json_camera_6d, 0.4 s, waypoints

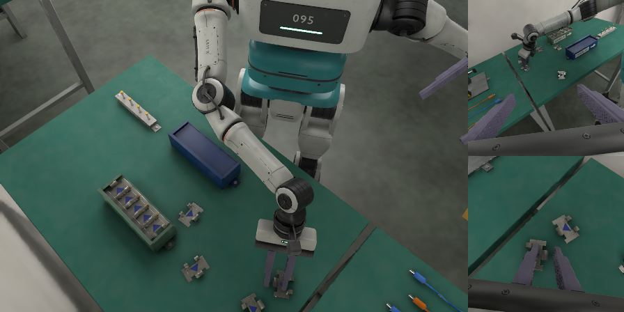R 102 304 877, -9 86 50, -98 -17 10, 30. L 464 -90 795, -73 58 37, -34 -77 54, 128. Base. Camera 1790, -1 -52 -86
{"right": {"position": [0.102, 0.304, 0.877], "rotation": [-0.173, 0.483, -0.858, -0.981, -0.165, 0.105], "gripper": 0.030}, "left": {"position": [0.464, -0.090, 0.795], "rotation": [-0.596, -0.267, -0.757, -0.338, -0.772, 0.538], "gripper": 0.128}, "base": [0.000, 0.000, 0.000]}

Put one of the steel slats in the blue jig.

{"right": {"position": [0.102, 0.309, 0.886], "rotation": [-0.170, 0.488, -0.856, -0.982, -0.157, 0.105], "gripper": 0.022}, "left": {"position": [0.464, -0.091, 0.795], "rotation": [-0.596, -0.267, -0.757, -0.338, -0.772, 0.538], "gripper": 0.128}, "base": [-0.001, 0.000, 0.000]}
